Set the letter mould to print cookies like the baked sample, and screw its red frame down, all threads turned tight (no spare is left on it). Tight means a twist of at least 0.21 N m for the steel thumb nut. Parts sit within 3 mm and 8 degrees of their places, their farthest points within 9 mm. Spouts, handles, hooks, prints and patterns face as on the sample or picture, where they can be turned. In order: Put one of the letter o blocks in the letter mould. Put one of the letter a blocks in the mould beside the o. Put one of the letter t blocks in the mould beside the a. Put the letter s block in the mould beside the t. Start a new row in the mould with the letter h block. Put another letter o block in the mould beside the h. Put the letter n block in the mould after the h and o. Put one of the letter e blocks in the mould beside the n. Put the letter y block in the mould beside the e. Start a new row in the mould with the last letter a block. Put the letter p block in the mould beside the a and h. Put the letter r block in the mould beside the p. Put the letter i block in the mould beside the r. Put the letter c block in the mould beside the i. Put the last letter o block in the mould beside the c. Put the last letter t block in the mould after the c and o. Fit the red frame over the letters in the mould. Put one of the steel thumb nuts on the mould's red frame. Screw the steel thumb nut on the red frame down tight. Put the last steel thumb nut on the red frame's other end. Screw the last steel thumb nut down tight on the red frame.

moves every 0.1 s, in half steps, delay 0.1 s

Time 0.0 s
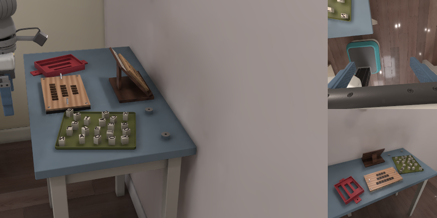C530 R414625466499600500530500405110e334535503

hold
B504500500
B513500500
B525500500
B533500500
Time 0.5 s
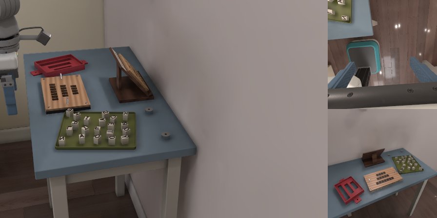C530 R417624467500600500530500405110e337535504

B536500500
B533500500
B525500500
B514500500
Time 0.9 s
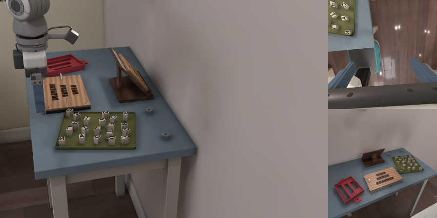C530 R431625472499600500530500405110e350535508

hold
hold
hold
hold
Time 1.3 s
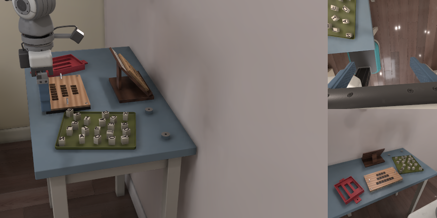C530 R433624472499600500530500405110e354535509

R505500510500490500482
R513500525500478500464
R526500550500460500500
R538500573500440500460
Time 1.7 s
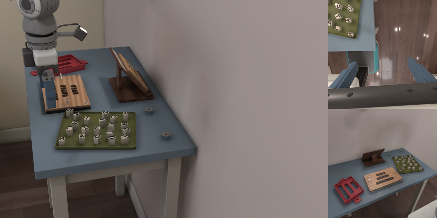C530 R435625474499600500537500407100e354535509

R546500592500422500465
R553500605500412500460
R557500610502408501465
R559500611502406501461
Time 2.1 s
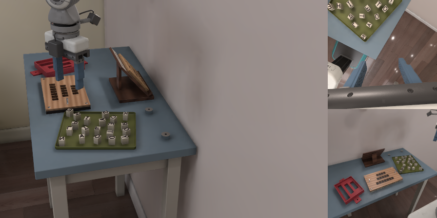C530 R445625496499600499584500446060e358536513

R557500610502406501500
R557500612501406498500
R557504612501406498500
R559510611502406501500
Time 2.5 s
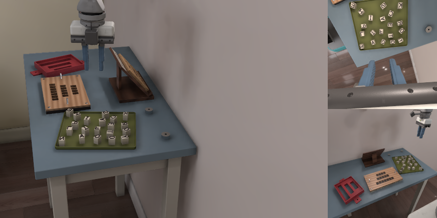C530 R458625520499600499599501513025e367539518

R559520611502406501500
R558528609503408499500
R551532598503416499500
R543532583500430500500
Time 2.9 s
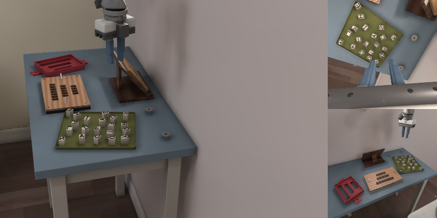C530 R470629543499600499568501573025e380545526

R530526558500450500500
R518516535503470499500
R506506514503486499500
R501502503
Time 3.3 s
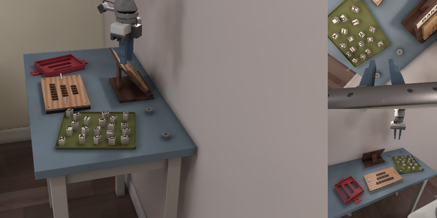C530 R476634554499600499541501591025e389550532

hold
hold
hold
R500498500
hold
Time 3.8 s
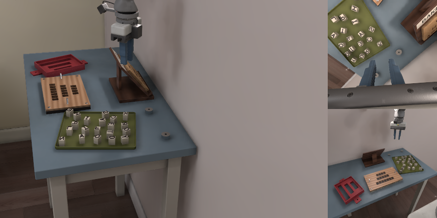C530 R476634554499600500541501591025e389551532

R500498500
R500498500
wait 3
R500508494500502500500
R500520485500506500500
R503536470500510500500
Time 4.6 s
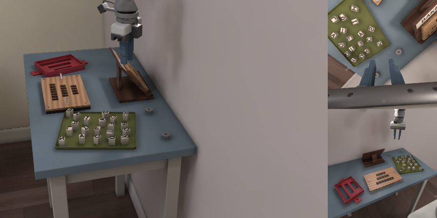C530 R476635554499600500541501591025e389551532

R505550458500514500500
R507564446500520500500
R507572437500522500500
R507578433500524500500
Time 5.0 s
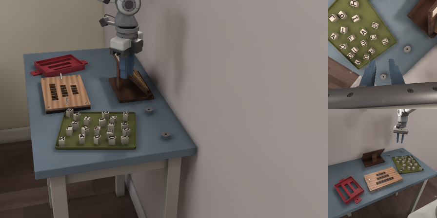C530 R477645545499600500550501586025e392552529

R506580435500524500500
R505580443498522499500
R505576451498518499500
R503566465500512500500
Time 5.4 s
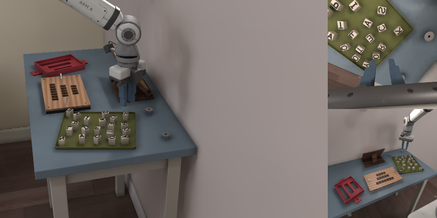C530 R478662532499600500564501577025e398556524

R500556479500506500500
R499540489
R501526498
R500512500
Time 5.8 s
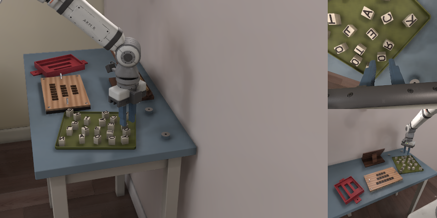C530 R478673527499600500569501573025e403561522

hold
hold
hold
R497502501501502498500
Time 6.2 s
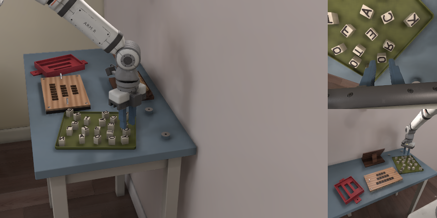C530 R478676527499600500569501573025e404562522

R495506503501504498500
R495510503
R497516501
R500520500
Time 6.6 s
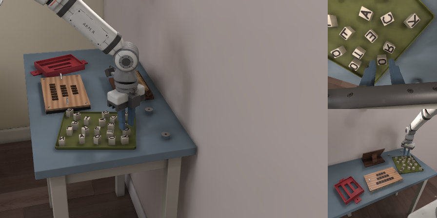C530 R478677527500600500570500571025e404561522

R500518500
R500514500
R500510500
R500506500
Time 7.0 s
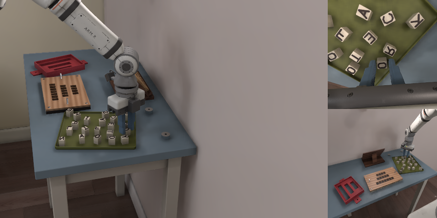C530 R478681527500600500570500571025e406563522

hold
hold
R500500500500500500487
hold
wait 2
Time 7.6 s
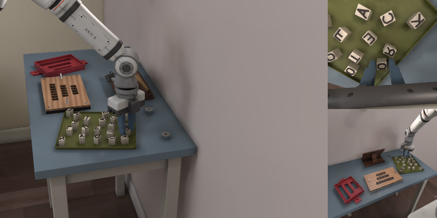C530 R478682527500600500570500571024e406564522

hold
hold
hold
R498498499500500500490
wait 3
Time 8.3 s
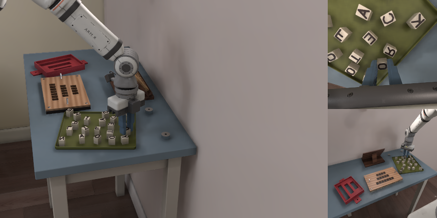C530 R477682527500600500570500571019e406563522

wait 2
R500492500
R500480500
R499468502
R494458506500502500500
R480456523499506502500
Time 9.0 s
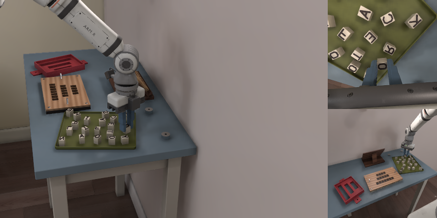C530 R477678527500600500570500571019e404562522

R463460543499510502500
R445470567500514500500
R430482583500518500500
R422492595500522500500
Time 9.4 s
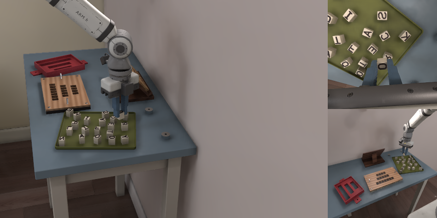C530 R470670536499600500575501566019e397555526

R419498598500524500500
R416500599502524501500
R416500599502522501500
R418500600501522503500
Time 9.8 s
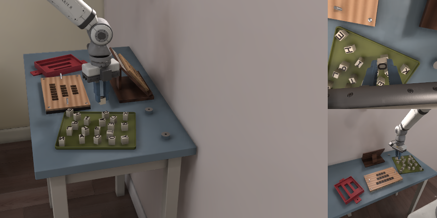C530 R453669556500600499585500553019e386549535

R418500600499522502500
R422502593500522500500
R430504583502520501500
R447512563502514501500
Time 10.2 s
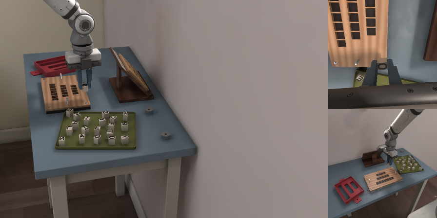C530 R436669577500600499592500538019e377546543

R465518544502510501500
R483524522
R494524506
R500520500
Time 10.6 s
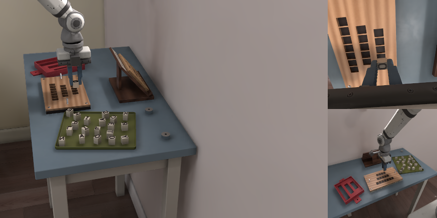C530 R427673587500600499595500531019e375547548

R502514501
hold
hold
hold
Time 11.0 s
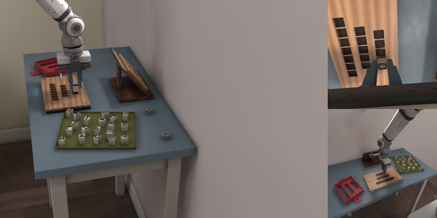C530 R427676587500600500595500531019e377548550

R500500500
R499504497
R497506495
R497508495
R499510497
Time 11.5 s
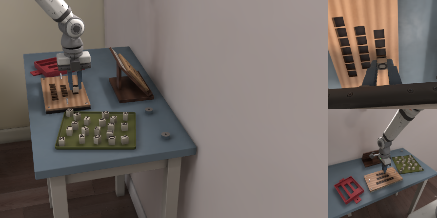C530 R427677586500600500595500531019e377548550

R501512498
R500512500
R500510500
hold
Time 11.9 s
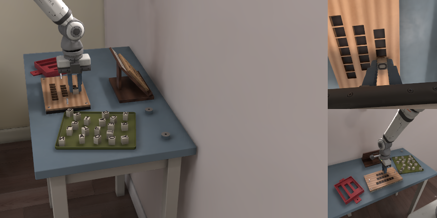C530 R427679586500600500595500531019e378549550

hold
hold
R500498500500502500510
R500498500500502500507
R500500500
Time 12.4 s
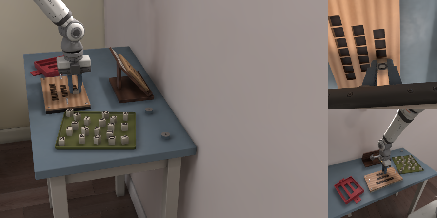C530 R427680586500600500595500530019e379550551

hold
R500498500
R500490500
R501480498
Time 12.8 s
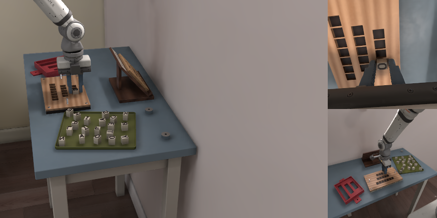C530 R427679586500600500595500530026e379550551

R501470496
R506466487
R517468472
R532476451
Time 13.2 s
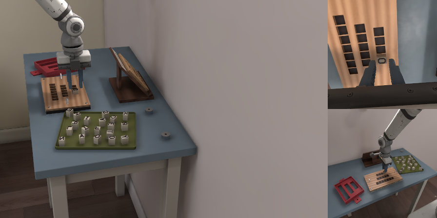C530 R428674585500600500595500530026e376547548

R548486429500502500500
R555494413498504499500
R560498404498504499500
R563500400500504500500
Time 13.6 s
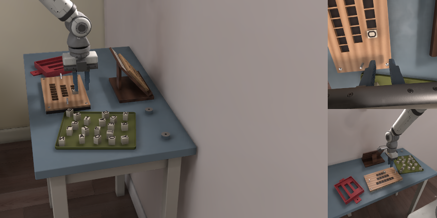C530 R437670571500600500596500529026e378546541

R566502399500504500500
R562504404498504499500
R552510416498504499500
R543516432
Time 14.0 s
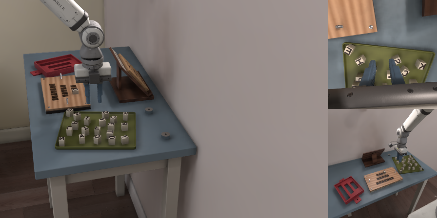C530 R450671550499600500597501526026e385548532

R530520453500502500500
R517520474
R507514492
R503510499
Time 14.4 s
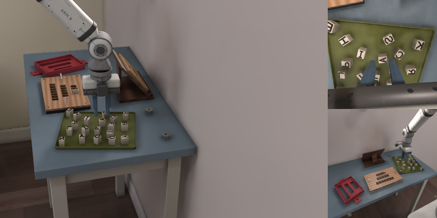C530 R457675539499600500597501524026e391551528

R500504500
hold
hold
R498508499
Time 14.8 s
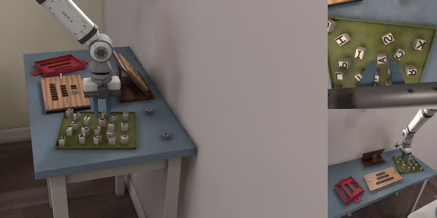C530 R457676539499600500597501524026e392552528

R498516499
R500520500
R500520500
R498516499
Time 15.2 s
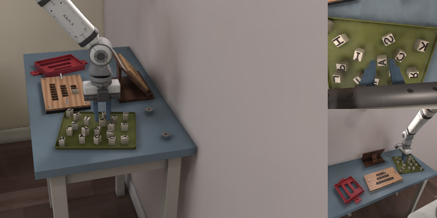C530 R457679539499600500597501524026e394553528

R500510500
R500506500
R500502500
hold
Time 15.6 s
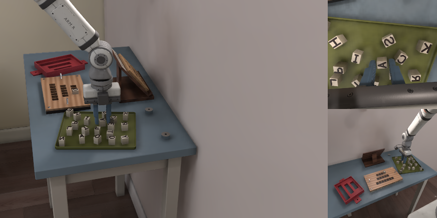C530 R457682539499600500597501524026e395554528

R498498499500500500486
hold
R500500500
hold
hold
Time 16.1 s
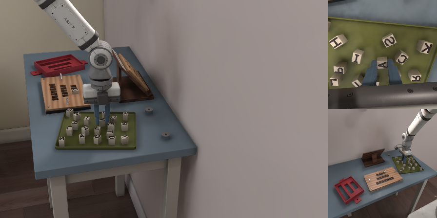C530 R457681539499600500597501524020e395554528

hold
R500500500500500500490
hold
R500502500
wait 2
R500494500
R500482500
R499468502500502500500
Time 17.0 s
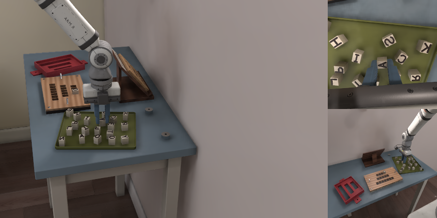C530 R457681539499600500597501524019e395554528

R497458503500508500500
R492456512500522500500
R486458525500540500500
R475470538500562500500
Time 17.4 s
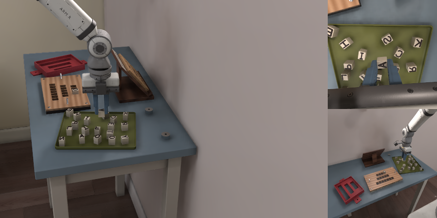C530 R456672541499600500599501513019e390551528

R470482547500578500500
R469492553500588500500
R467498557500594500500
R465500556500596500500
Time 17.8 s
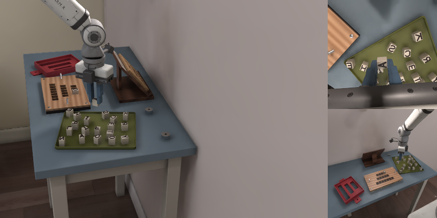C530 R450669551500600499590500456019e384547532

R465500556500596500500
R465500556502596501500
R465500556502598501500
R465500556500598500500
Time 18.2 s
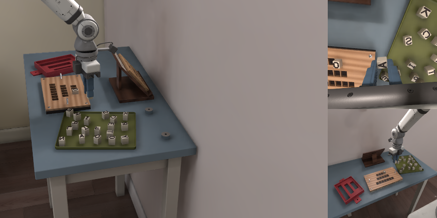C530 R443669562500600499547499412019e380546537

R465500558500596500500
R465500558502596501500
R465500556502596501500
R465500556500596500500
